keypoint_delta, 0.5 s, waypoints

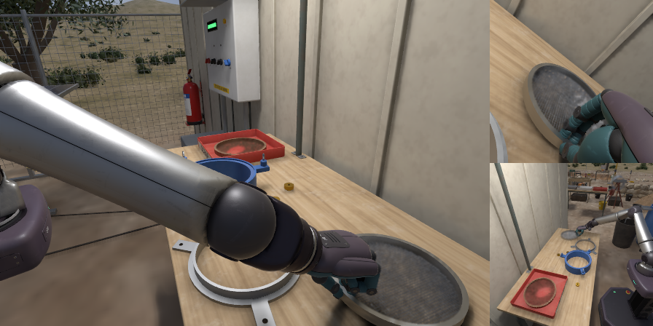R 132 338 309, 23 97 8, 91 -24 33, 1, tips 15 38 123, 23 54 125, 6 54 125, -10 40 61, -21 40 55. Base. Camera 1162, -2 39 92, 100 4 0

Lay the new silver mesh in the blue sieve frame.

R495449499513498505504499502t508546469i494474485m497473481r500501496l500502497 B500499500
